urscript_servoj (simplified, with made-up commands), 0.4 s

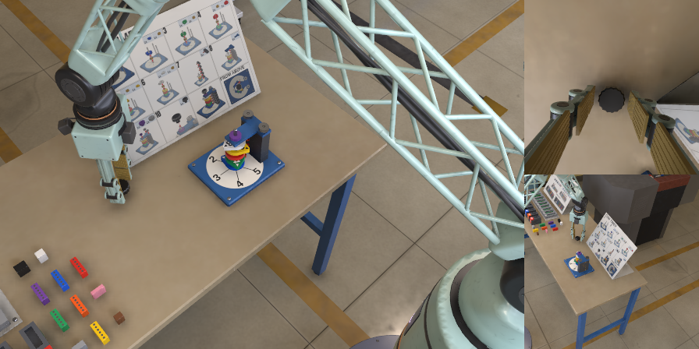R joints -21 52 96 0 33 160, 802 299 836, 0 0 -100, 67 -74 0, 56. Torso joints 155. Camera 85 585 1860, 41 -43 -80, -68 -73 5
servoj([-0.3702, 0.9072, 1.6703, -0.0036, 0.5686, 2.7841])
rq_move(174)
set_torso([0.155])

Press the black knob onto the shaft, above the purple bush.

servoj([-0.3702, 0.9061, 1.6727, -0.0030, 0.5638, 2.7836])
rq_move(232)
